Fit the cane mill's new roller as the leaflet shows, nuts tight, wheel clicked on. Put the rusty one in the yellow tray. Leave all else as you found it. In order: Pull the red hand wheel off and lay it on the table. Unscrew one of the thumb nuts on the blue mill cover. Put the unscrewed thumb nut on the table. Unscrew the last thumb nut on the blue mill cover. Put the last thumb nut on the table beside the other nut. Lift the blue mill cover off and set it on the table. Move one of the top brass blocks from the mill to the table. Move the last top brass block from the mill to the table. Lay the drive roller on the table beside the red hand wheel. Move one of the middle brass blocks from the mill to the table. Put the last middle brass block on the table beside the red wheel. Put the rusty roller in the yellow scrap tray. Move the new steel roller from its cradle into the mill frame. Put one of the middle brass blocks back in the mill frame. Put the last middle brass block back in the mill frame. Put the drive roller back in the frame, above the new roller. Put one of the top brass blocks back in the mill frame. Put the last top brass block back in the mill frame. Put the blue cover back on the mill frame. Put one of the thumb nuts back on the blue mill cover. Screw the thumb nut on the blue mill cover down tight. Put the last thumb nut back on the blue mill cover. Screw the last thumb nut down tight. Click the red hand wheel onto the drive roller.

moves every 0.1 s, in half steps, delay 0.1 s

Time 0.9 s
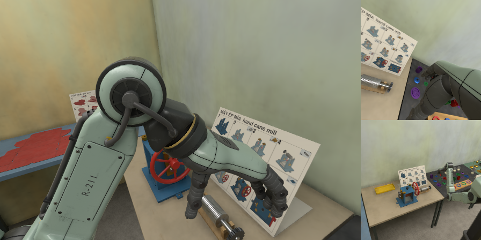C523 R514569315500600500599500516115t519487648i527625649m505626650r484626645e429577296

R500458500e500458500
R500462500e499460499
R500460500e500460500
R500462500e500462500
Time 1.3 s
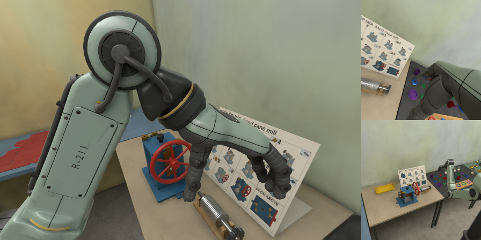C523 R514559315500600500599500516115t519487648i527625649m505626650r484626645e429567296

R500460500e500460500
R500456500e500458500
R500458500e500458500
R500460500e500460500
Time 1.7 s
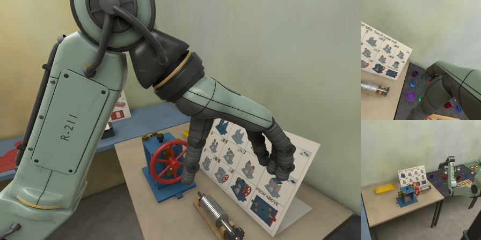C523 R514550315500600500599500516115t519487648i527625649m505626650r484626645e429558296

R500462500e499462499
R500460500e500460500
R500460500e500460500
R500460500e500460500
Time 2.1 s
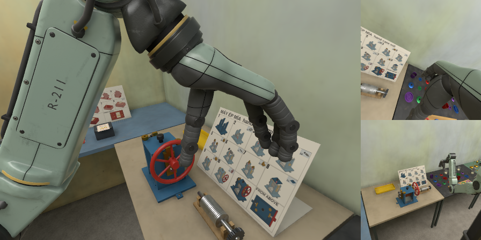C523 R514541315500600500599500516115t519487648i527625649m505626650r484626645e429550296

R500460500e500460500
R500460500e500460500
R500462500e499460499
R500460500e500460500
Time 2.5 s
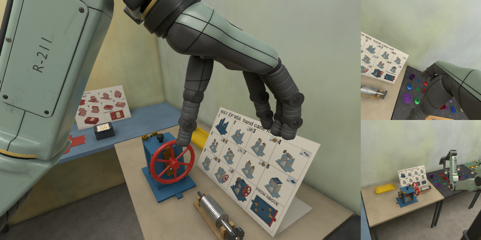C523 R514532315500600500599500516115t519487648i527625649m505626650r484626645e429541296

R500460500e500460500
R500466500e496464499
R499476499e493470498
R499488499e496484499
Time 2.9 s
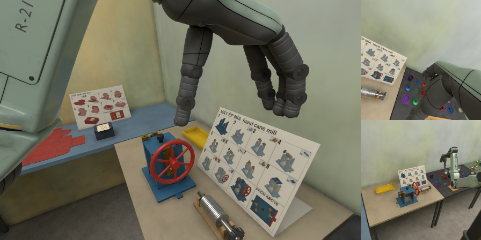C523 R514525315500600500599500516115t519487648i527625649m505626650r484626645e429532296

R500496500
hold
hold
hold
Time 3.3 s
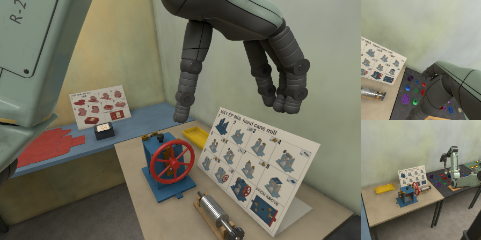C523 R514524315500600500599500516115t519487648i527625649m505626650r484626645e428530296

hold
B500500501
B500500506
B499500513
B499500521
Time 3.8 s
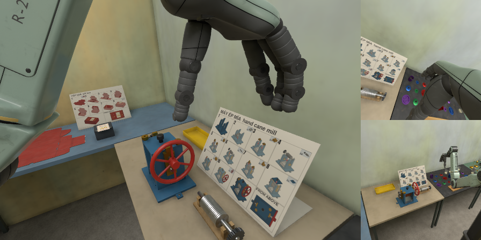C523 R514524316500600500599500517115t519487648i527625649m505626650r484626645e428530297

R498498504 B499500528
B499500535
B498500540
R498500501 B497500546
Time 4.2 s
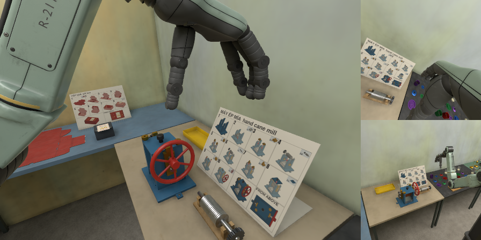C523 R509524333500600500597500526115t519487648i527625649m505626650r484626645e426530304

B497500551
B498500556
B498500560
R501500502 B497500563
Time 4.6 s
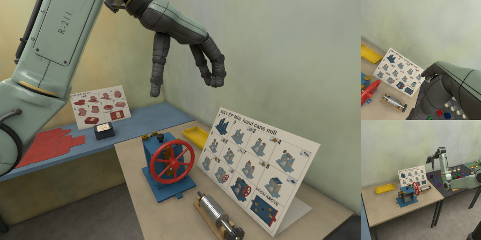C523 R498524359500600500591500541115t519487648i527625649m505626650r484626645e421530317

B497500565
B497500566
B497500567
B496500567
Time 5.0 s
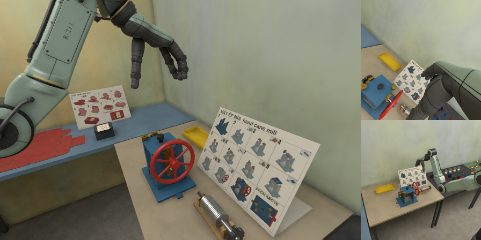C523 R478524389500600500581500559115t519487648i527625649m505626650r484626645e411530332

R500500500 B497500566
B497500564
B497500562
B497500559
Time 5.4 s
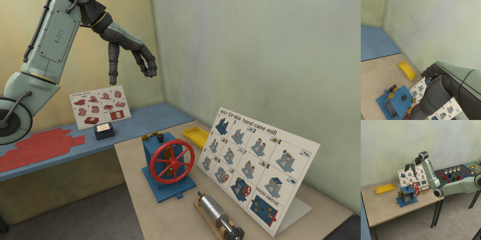C523 R452524415500600500568500574115t519487648i527625649m505626650r484626645e398530345

B497500555
B498500550
B498500545
B498500539
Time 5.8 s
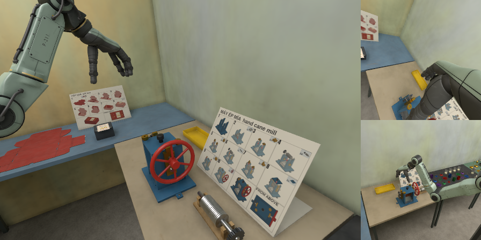C523 R428524431500600500555500584115t519487648i527625649m505626650r484626645e385530354

R502500498 B498500532
B499500525
B499500519
R502500500 B499500512
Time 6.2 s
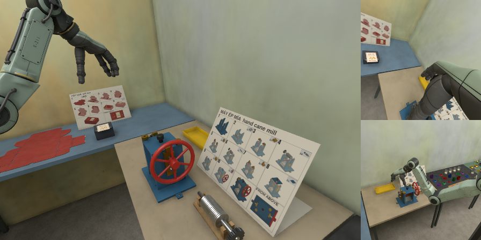C523 R413524438500600500547500588115t519487648i527625649m505626650r484626645e377530358

R504500499
B505500495
B513500484
B522499472
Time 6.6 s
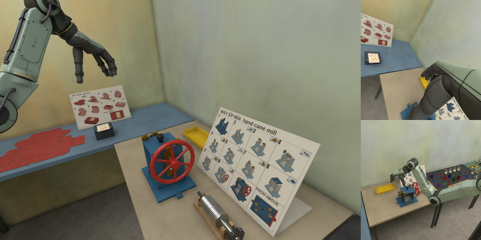C523 R413523439500600500546500589115t519487648i527625649m505626650r484626645e376530359

B530499462
R507504505 B537499455
B543498448
B547497441
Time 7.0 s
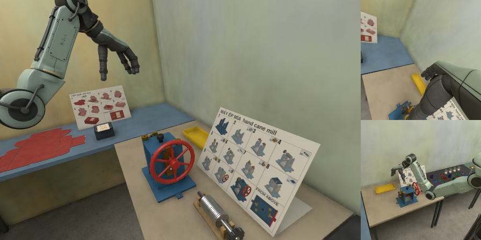C523 R439524442500600500557500582115t519487648i527625649m505626650r484626645e390530365

R504500498 B550497440
B551497440
B551497440
B548497442
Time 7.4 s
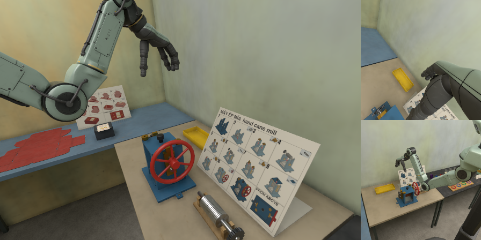C523 R480524437500600500571500570115t519487648i527625649m505626650r484626645e417530372

B544498447
B539498454
B533498460
R496498499 B525499470
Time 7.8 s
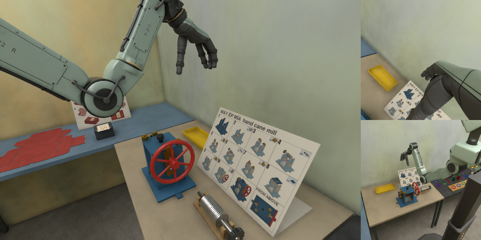C523 R514524428500600500581500558115t519487648i527625649m505626650r484626645e442530373

B517499482
B508499492
R492496501
hold
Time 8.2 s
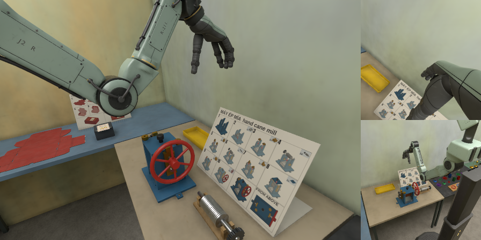C523 R524524425500600500584500554115t519487648i527625649m505626650r484626645e452530373

hold
hold
hold
hold
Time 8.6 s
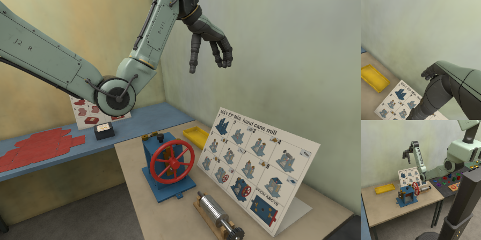C523 R523524425500600500584500554115t519487648i527625649m505626650r484626645e451530373

hold
hold
hold
B500500500
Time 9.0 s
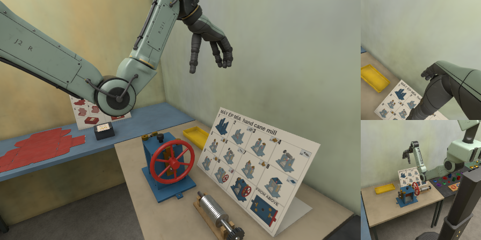C523 R523523425500600500584500554115t519487648i527625649m505626650r484626645e452530373

hold
Ri501500500m501500500r500482501
Ri503500500m502500500r500449490
Rm503500500r502427457
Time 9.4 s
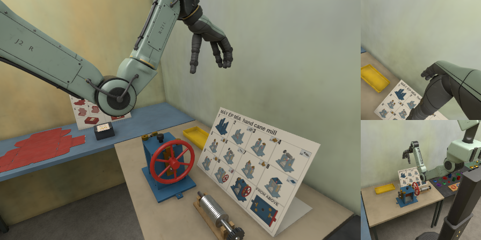C523 R523524425500600500584500554115t519487648i528625649m506626650r484615646e452530373

Rr503444438
Rr503476448
Rr501497475
Rr500501492
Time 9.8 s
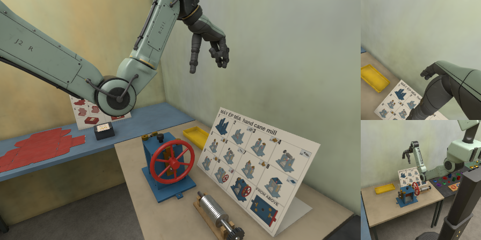C523 R523524425500600500584500554115t519487647i530625649m508626650r487548584e452530373

Rt500501500i500496501m500499500
R494514489506500504500t500504501i500493501m500496500r500500499
R489532476516500509500t500507501i501490501m500492500
R486550462524502513500t500509501i501490500m500490500
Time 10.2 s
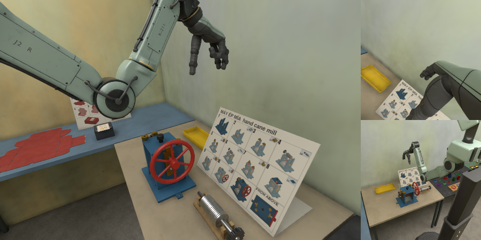C523 R522526424498600503584500554113t520489648i530619650m508623650r486549580e451531372

R483562453530502517500t500511500i500490499m500489500
R478570451532502518500t500511500i500490500m500489500
R478570451532502518500t500511500i500490500m500489500
R478570453533502520500t500511500i500490500m500489500
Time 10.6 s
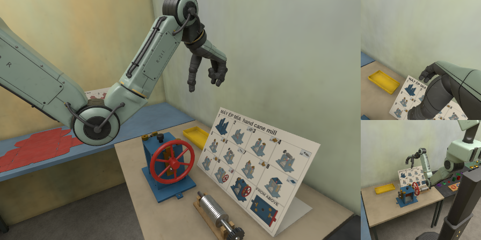C523 R517539415486596525585498553086t520503649i531606650m508609650r487548580e443542358

R478570453533502520500t500511500i500489500m500489500
R478570453532504518500t500511500i500489500m500489500
R478570453532504518500t500510500i500495500m500489500
R476572453532502518500t500508500i500495500m500495500
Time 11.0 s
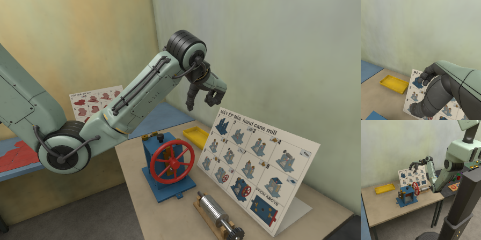C523 R512554405474584548586497551058t520516649i531592650m508595650r487548580e431550344

R476574453532502518500t500502500m500496500
R476574453530502519500t500503500i500498500
R476574453530502519500t500504499i500497499m500496499
R477574455532502518500t499500500i500500499m500499500
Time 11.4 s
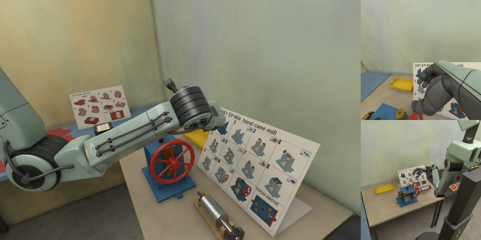C523 R506569396464565567587497549049t520522649i531589650m508590650r487548580e419555337

R477574455533502520500t499500500i500501500
R477572455530502519500
R476572458530502519500
R477568461530502517500
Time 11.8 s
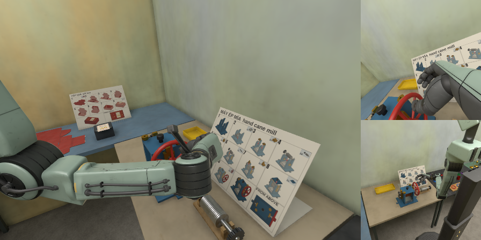C523 R501584386458541581588498547048t519523649i531590650m508589650r487548580e414556333

R479562467525502516500
R480554473523502515500
R480548480522502513500
R482544485519500512500
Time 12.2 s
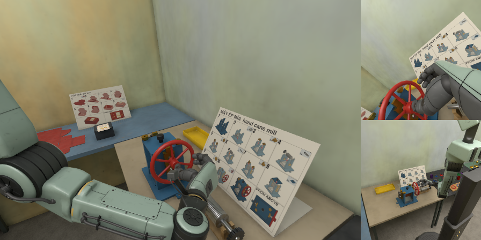C523 R496596380456518588589499545048t519523649i531590650m508589650r487548580e418555330

R484536491519500510500
R484526502517500511500
R488518507512500509500
R493508505
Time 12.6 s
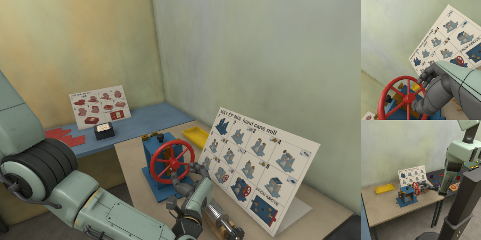C523 R492603379456501590590500544048t519523649i531590650m508589650r487548580e425553328

R497502503500500500500
hold
hold
R493494498
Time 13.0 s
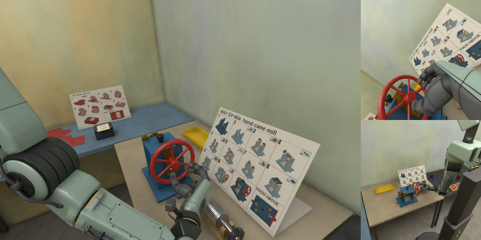C523 R492603379456500590590500544048t519523649i531590650m508589650r487548580e426552328

R488488496
R489490498
hold
hold
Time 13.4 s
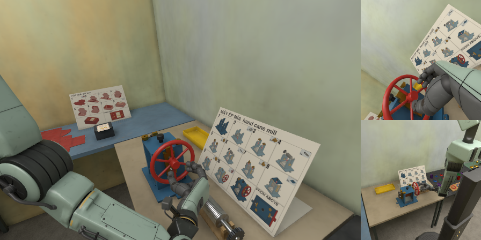C523 R490602379456501590590500544048t519523649i531590650m508589650r487548580e422554328

hold
hold
hold
R490500521
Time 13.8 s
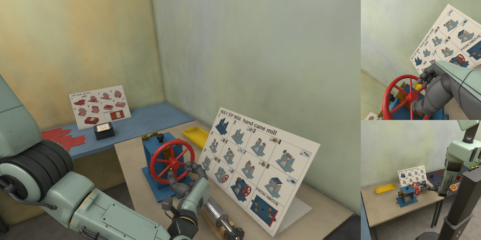C523 R490602379456500590590500544048t519523649i531590650m508589650r487548580e422554328

R482500538499500503500
R479500542
R481500537500500500500
R490500521
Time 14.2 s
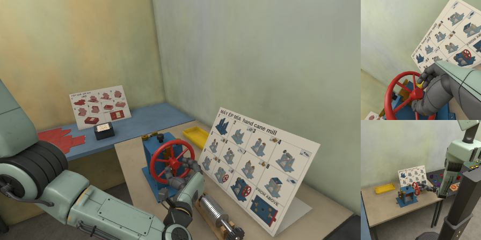C523 R486602386456500590590501544048t519523649i531590650m508589650r487548580e417555331

R498500505
hold
hold
Rt500504500i500497500m500497500
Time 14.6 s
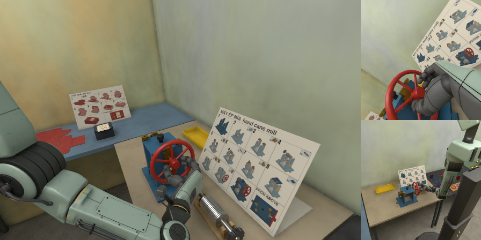C523 R486602388456500590590501544048t519523649i531590650m508589650r487548580e415556332

Rt500505500i500495500m500495500
hold
Rt500504500i500495500m500495500
Rt500504500i500495500m500495500
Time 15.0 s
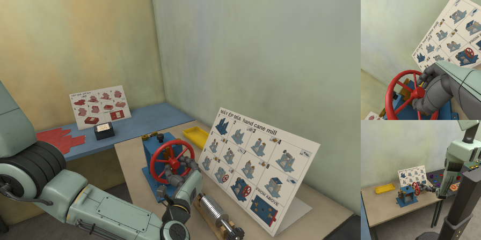C523 R486602388456500590590501544039t519527649i531585650m508584650r487548580e415556332

Rt500504500i500495500m500495500
Rt500504500i500495500m500495500
Rt500501500i500495500m500495500
Rt500499500i500494500m500495500
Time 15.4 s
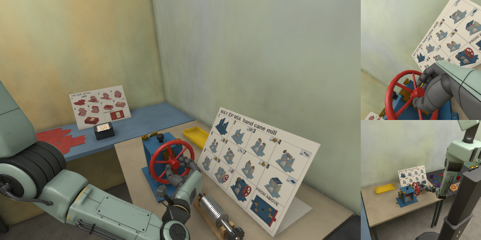C523 R486602388456500590590501544030t519530649i531580650m508578650r487548580e415556332

Ri500494500m500495500
Ri500494500m500500499
Ri500494500
Rt500503499i500498499m500498499
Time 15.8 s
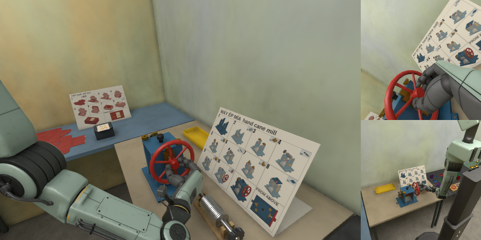C523 R486602388456500590590501544027t519529649i531574651m508576650r487548580e415556332

Rt502522494i498490496m499489496r500500498
Rt504540486i497482492m499480492r500500496
Rt506546480i496477490m499477489
Rt506545481r500500496
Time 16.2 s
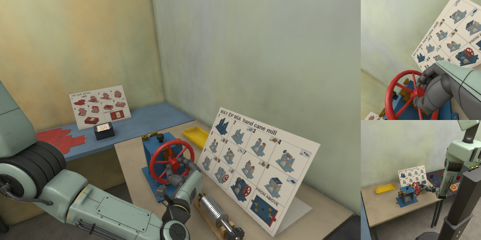C523 R486602388456500590590501544022t519533648i531572650m508575649r487548577e415556332

Rt506545480i495477490m498477489r500500497
Rt506548478i495476490m496475488r500500497
Rt506549477i495475489r500501497
R501500497r500501497
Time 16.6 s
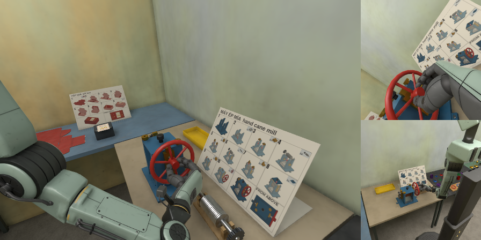C523 R486602388456500590590501544021t519533648i531573650m506574649r487549573e415556332

R504500492r500501497
R507500485
R510500479i496473488r500501498
R511500479
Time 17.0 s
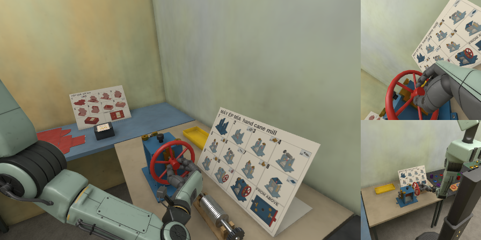C523 R486602386456500590590501544020t519534648i530573650m503572649r487550570e416555332

R511500483
R507500489t505547478r500501499
R502500495
Rt503547478
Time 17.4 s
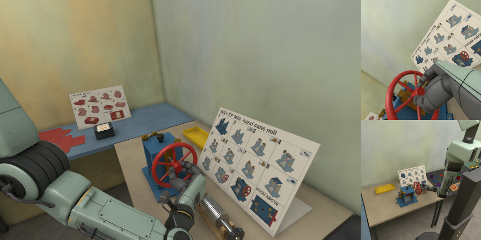C523 R488602383456500590590501544020t520534648i527574650m502571649r487551568e419555330

hold
hold
hold
Rt502547478
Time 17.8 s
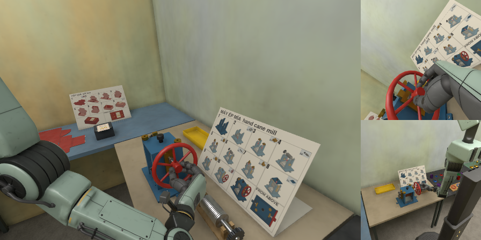C523 R488602383456500590590501544020t520534648i527574650m502571649r487551568e419555330

R500496500
hold
R498498501
hold
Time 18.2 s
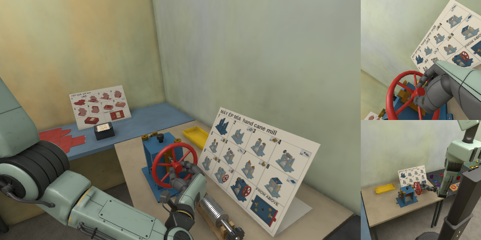C523 R488601383456501590590501544020t518534648i527574650m502572649r487551568e418555330

Rt502547478m505477488
R501498497t501545479m505478488
R508494486t501543481i500474489m506479489
R513486476497500497500t501541482
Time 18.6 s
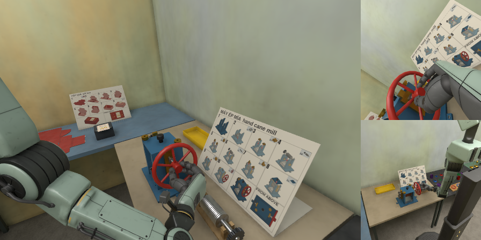C523 R488601383456500590590501544020t517534648i526574650m500572648r487551568e418555330

R508474486492500495500t501539484i500476491m505479490
R499462504489500493500t505539485i497481492m497479491
R495456515488500491500t515538486i497487494
R495454515488500491500t521537488i497492496m495476489
